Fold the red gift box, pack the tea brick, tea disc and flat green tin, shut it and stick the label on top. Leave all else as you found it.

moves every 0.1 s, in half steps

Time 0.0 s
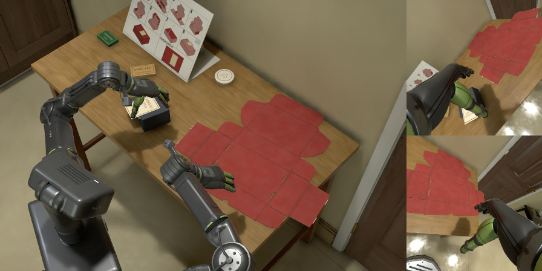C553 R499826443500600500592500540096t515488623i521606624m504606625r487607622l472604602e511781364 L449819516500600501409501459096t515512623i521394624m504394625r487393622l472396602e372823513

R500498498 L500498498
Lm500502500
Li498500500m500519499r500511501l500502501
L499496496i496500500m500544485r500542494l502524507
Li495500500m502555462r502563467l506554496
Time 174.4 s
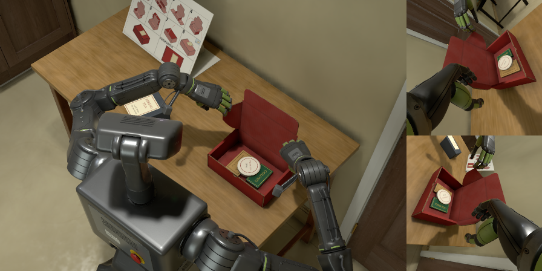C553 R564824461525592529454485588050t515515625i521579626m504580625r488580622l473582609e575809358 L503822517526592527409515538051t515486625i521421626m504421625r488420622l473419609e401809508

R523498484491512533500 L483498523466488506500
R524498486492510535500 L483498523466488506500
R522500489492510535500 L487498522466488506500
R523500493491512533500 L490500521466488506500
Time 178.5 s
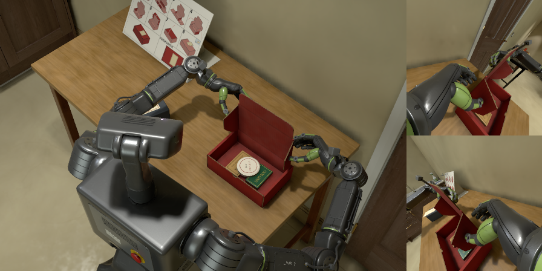C553 R566833481417550523523494597048t515515624i521578626m504579625r488579622l473581609e568822380 L523831520528550418404506471049t514485624i521422625m504422625r488421622l473419609e430817505

R463502498514500489500t501500500 L500500463513500487500
R464502496517500484500 L498502464516500482500
R465504490522500480500 L492506467520500481500t502499500
R469508482526500478500 L485510469524500478500
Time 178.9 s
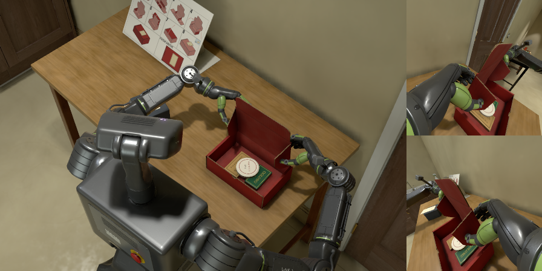C553 R559834480424557530520477595049t514514624i521578626m504579625r488579622l473581609e566827374 L522832513534558426406522474050t514486624i521422625m504422625r488421622l473419609e423823502

R474512477528502477500 L479512472525500474500
R476514477527502475500t501501500 L478514474525500474500
R476516477527500475500t501502500 L478516474527500473500t501498501
R477520479527500475500 L478520476527500473500
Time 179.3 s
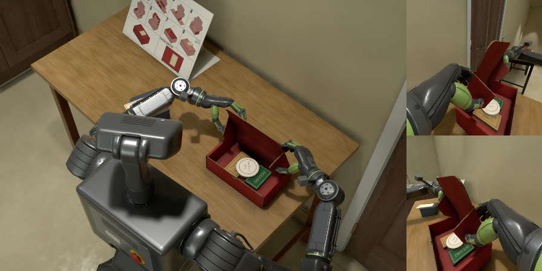C553 R555837476434563541515457589049t515515624i521579626m504579625r488579622l473581609e561833365 L518835509545563437412542480050t515486624i521420625m504422625r488421622l473419609e414830497

R479522478527500475500 L480522476527500475500i499502500
R481524480525498476500 L481524480527502475500t501498500
R485524481523496474500 L480524484528504477500t500498500
R493518477518490471500 L479518490529510485500i500503500
